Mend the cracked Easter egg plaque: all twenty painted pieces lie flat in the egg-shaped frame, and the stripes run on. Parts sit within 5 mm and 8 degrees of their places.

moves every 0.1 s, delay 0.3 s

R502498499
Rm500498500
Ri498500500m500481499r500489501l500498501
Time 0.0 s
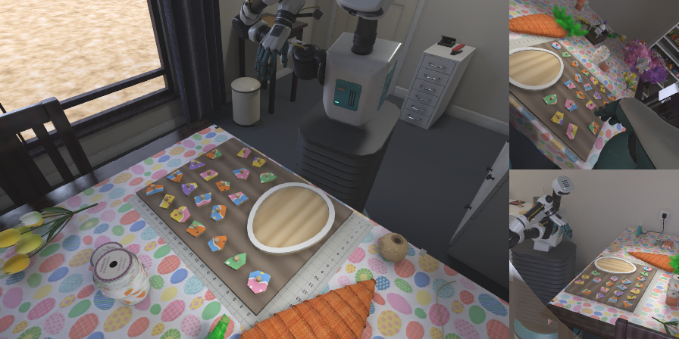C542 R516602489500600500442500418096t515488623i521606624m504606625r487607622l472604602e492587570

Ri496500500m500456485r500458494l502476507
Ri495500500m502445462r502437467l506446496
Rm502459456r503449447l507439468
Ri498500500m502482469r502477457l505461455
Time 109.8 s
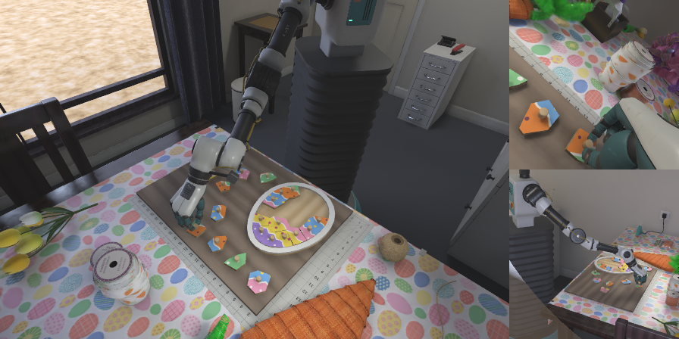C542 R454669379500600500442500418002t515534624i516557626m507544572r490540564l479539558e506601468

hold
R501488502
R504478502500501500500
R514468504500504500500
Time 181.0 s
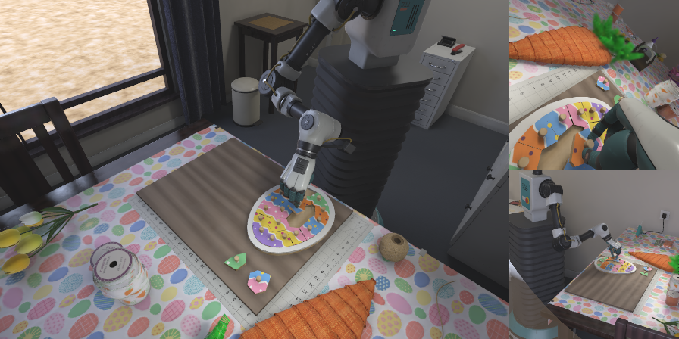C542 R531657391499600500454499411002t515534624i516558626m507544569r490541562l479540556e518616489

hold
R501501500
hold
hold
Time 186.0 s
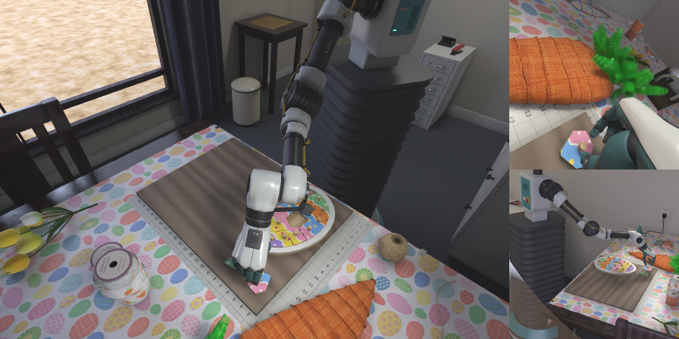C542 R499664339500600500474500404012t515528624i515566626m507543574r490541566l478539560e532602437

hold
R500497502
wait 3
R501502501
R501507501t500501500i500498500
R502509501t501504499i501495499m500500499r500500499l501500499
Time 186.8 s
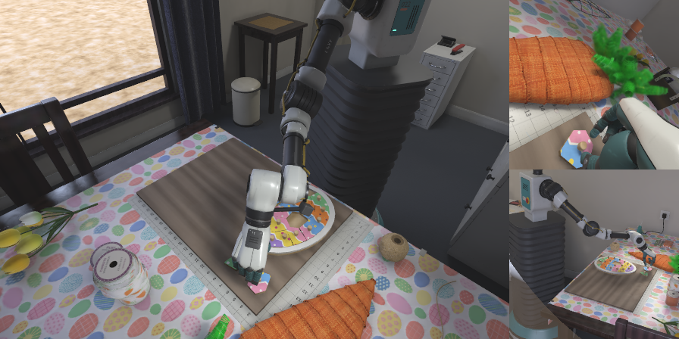C542 R499664339500600500474500404012t515528624i515566626m507543574r490541566l478539560e532602437

R501508501t500505500i501494500m499500500r500500501l501500500
R501505501i501495500
R501503502t499503500i500496500m500500501
Rt500504500i500495500
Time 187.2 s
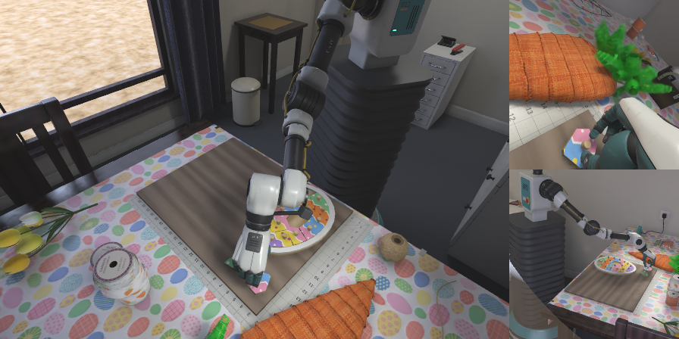C542 R499668339500600500474501404008t515530624i515563625m507543574r490541565l479539559e533601435

Rt500504500i500495500
Rt500501500i500498500
Rt501503499i501496498m500500498r500500498l500500498
Rm500500497r500500497
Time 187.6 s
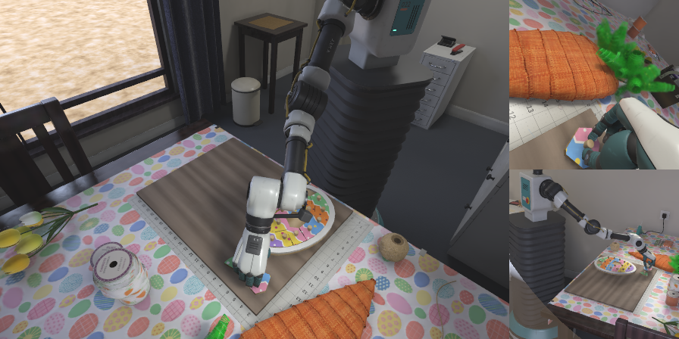C542 R499669338500600500474500404002t515534624i516558626m506543574r490541566l479539560e535600434

Rt500506499i501494499m500500497l500500497
R501496502m500500497r500500497
R501488502
R501479503
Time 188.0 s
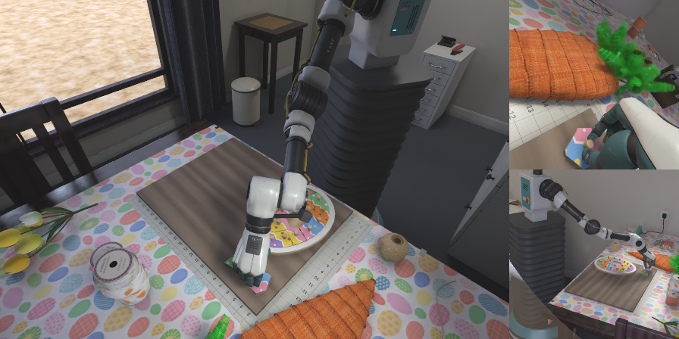C542 R499669338500600500474500404002t515534624i516558625m506543572r490541564l479539558e535600434

R505473510499503500500
R510472518500505500500
R516475527500507500500
R521480535500509500500
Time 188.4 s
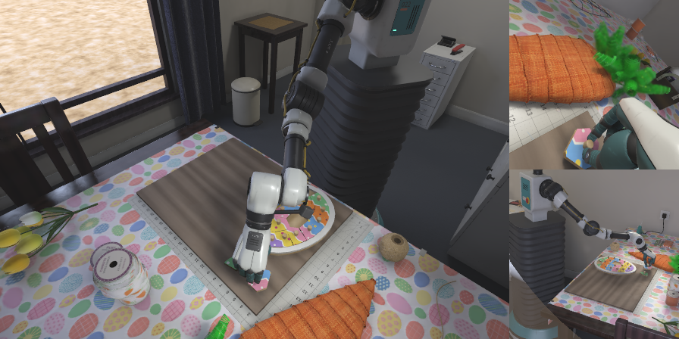C542 R499665339500600500473500404001t514534625i516557626m507543570r490540562l479539556e533602436

R527488544500512500500
R531493551500515500500
R534497556500516499500
R535500558501516499500
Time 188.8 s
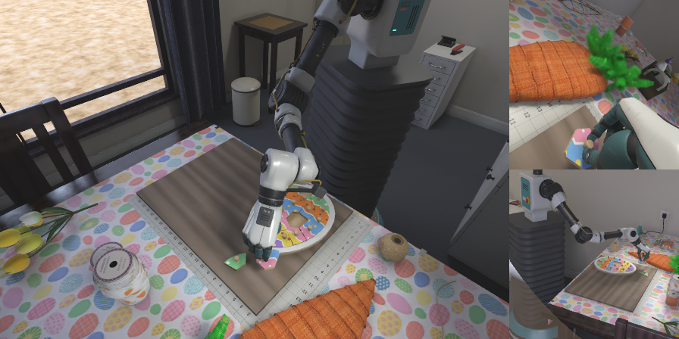C542 R506656350500600500463500407001t514534625i516557626m507543570r490540562l479539556e525609451

R534501555501516499500
R530507548501514500500
R524514539501512500500
R515519525501508500500
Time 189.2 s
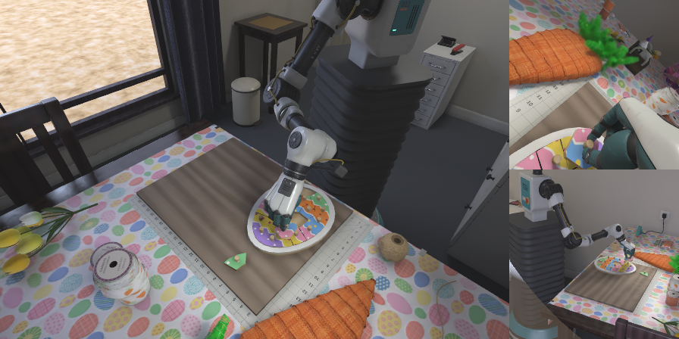C542 R519655371500600499444499417001t514534625i516557626m507543570r490540562l479539556e521615470

R508519512t502505499m500500499l500501499
R503513503
hold
R501500500
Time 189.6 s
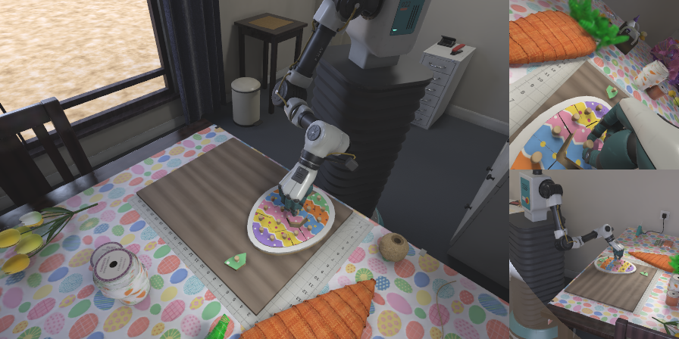C542 R528661385500600499433499426001t514534625i516557626m507543570r490540562l479539556e529622482

hold
hold
hold
hold
R501499499
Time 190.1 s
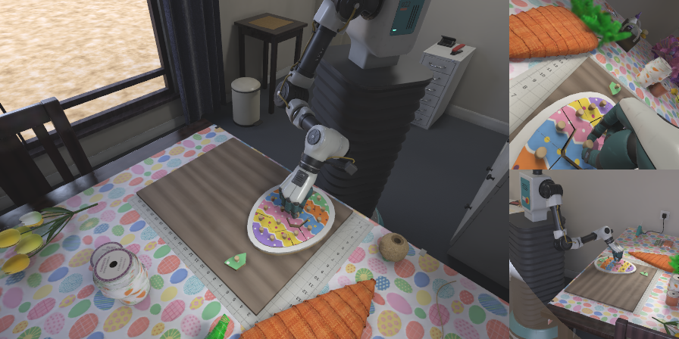C542 R528664385500600500433500426002t515534625i516557626m507543569r490541562l479540556e531623483

hold
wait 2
R501499500499501501500
R501500501498501501500
R501501501498501501500
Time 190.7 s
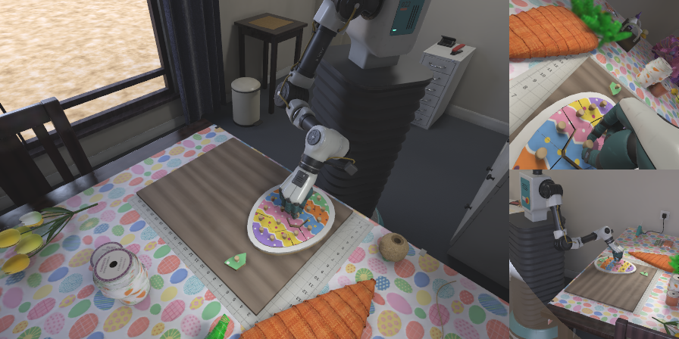C542 R528664385500600500433500426002t515534625i516557626m507543569r490541562l479540556e531623483

R501502501
R501504500
R501505500t500504499i500496499
R501504500t500501500i500499500
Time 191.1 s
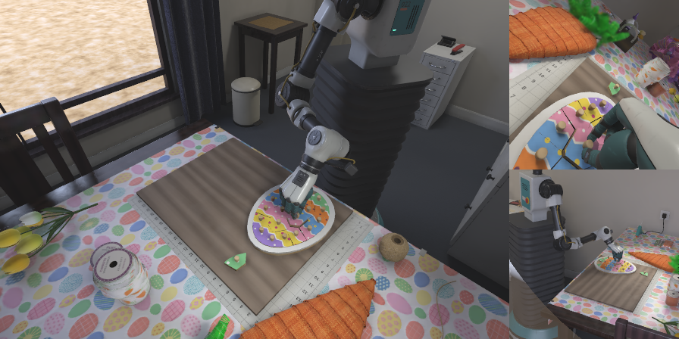C542 R528664385499600498432498427002t515534625i516557626m507543569r490541562l479540556e532623484

R501502500t500499500i500501500
R501500500t500497500i500503500
Rt500495500i499505500
Rt500492499i499509499m500500502r500500502l500500502
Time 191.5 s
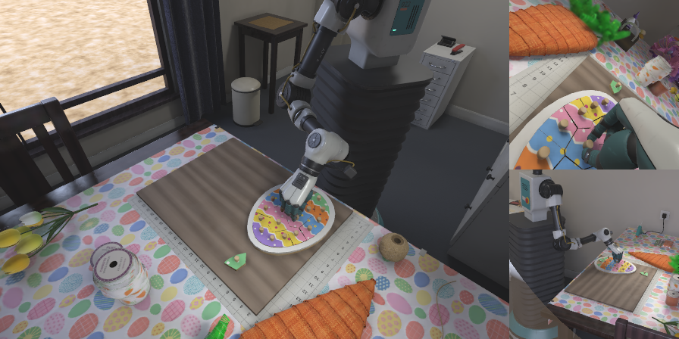C542 R528667385499600498432498427002t515533625i516558627m507543569r490541562l479540556e533624484

Rt500496499i499506499
Rt500499499m500499503
Rm500500502r500500502l500500502
R501494500t500501500m500500502
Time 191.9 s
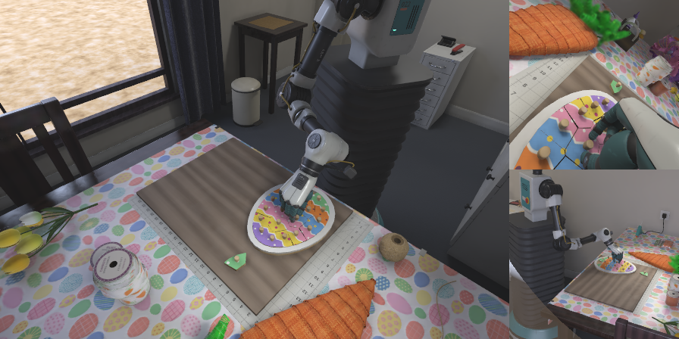C542 R528667385499600498432498427012t515527625i515564626m507543570r490540563l478540557e533624484

R501485500t500501500i500499500m500501502r500500502
R494478495500497500500i500499500l501499501
R482477486500492500500
R468482475501486500500
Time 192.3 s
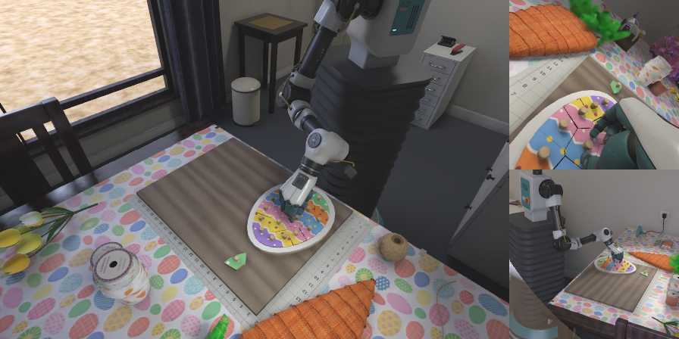C542 R528666385499600498432498427012t515527624i515566626m507543573r490540565l478540559e533624484

R458489467501481500500
R452493463501478500500
R451496462500478499500
R452497462500478499500
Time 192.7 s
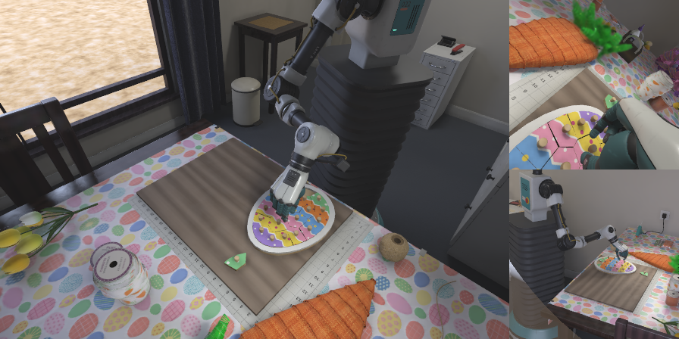C542 R519659378499600499442498418012t515528624i515565626m507544574r490540566l479539560e522618480

R453498463500479500500
R458501467500481501500
R465507473499484501500
R476513481499488500500
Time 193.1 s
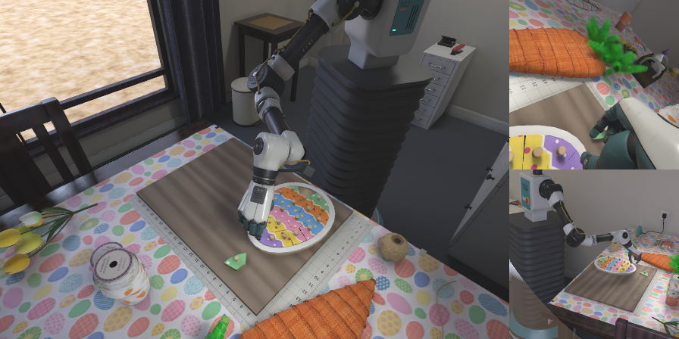C542 R499658364501600500470500405012t515528624i515565626m507544574r490540566l479539560e508604470

R487515489500493500500
R496512495
R500506499500499501500
hold
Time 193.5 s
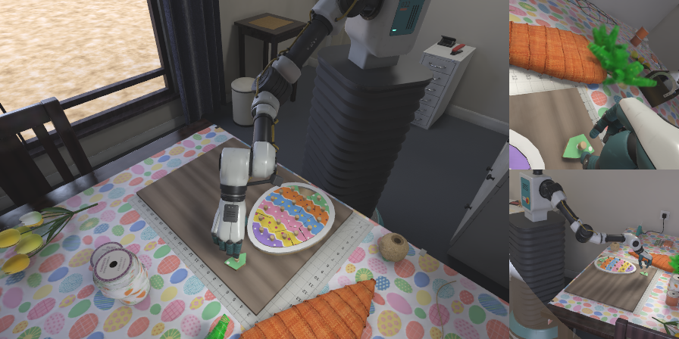C542 R486662354501600500489500401012t515528624i515565626m507544574r490540566l479539560e512600455

hold
hold
hold
hold
R502497502
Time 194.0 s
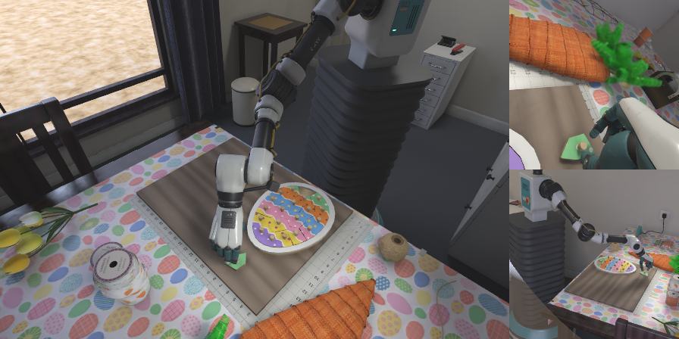C542 R485664353500600500491500400012t515528624i515565626m507544574r490540566l479539560e515600450

hold
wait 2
R500502501
R500507501i500499500
R501509501t500503500i500495499m500500499r500500499l500500499
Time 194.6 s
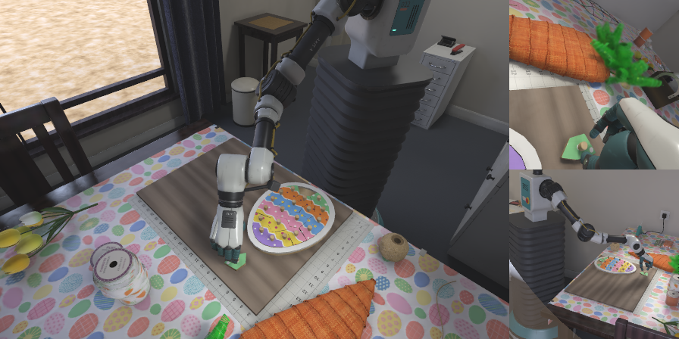C542 R485664353500600500491500400012t515528624i515565626m507544574r490540566l479539560e515601451

R502508500t500504500i501494500m499500500r499500500l499500500
R502505501t500504500i501495500l500500501
R501503502t500504500i501496500r500500501l500500501
R501500502t500504500i500495500
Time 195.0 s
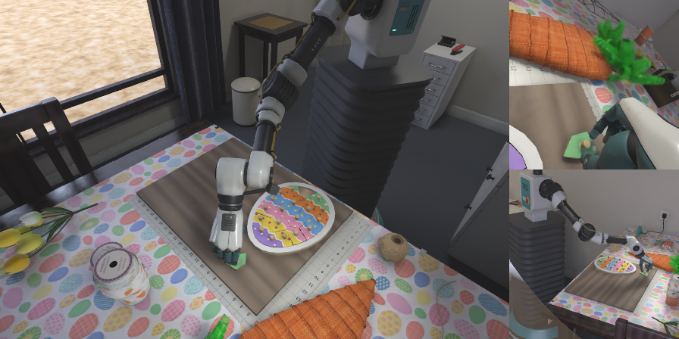C542 R485667353500600500491500400009t515529624i515563625m507544574r490540566l479539559e517601449

Rt500504500i500495500
Rt500501499i500498499
R501498501t500503499i500497498m500500499r500500498l500500498
Rm501500497r500500497
